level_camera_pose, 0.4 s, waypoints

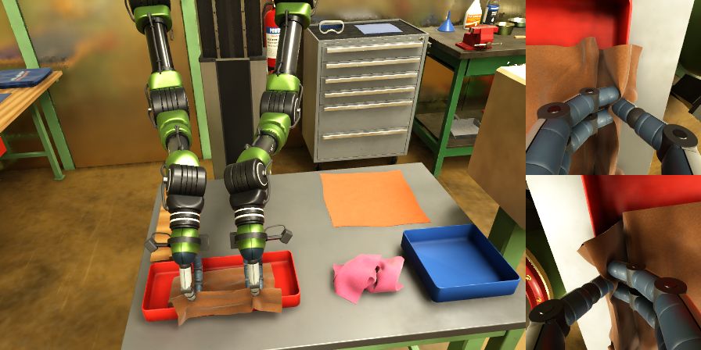R -175 648 557, 1 97 -24, -2 24 97, 0, tips 0 -7 144, 12 4 147, -12 5 147. L -42 649 566, 2 98 -22, 7 -22 -97, 0, tips 0 7 145, 12 -4 146, -12 -4 146. Base. Camera 1560, -2 54 84, 100 4 0
R456662389501597476498524597000t500500500i500500500m500500500 L489662392502598478507478403000t500500500i500500500m500500500 B500500500

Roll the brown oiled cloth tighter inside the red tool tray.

R456664393501596473498527596000t500520489i500480489m500482490 L489664394503597475507475403000t500478488i500517491m500517491
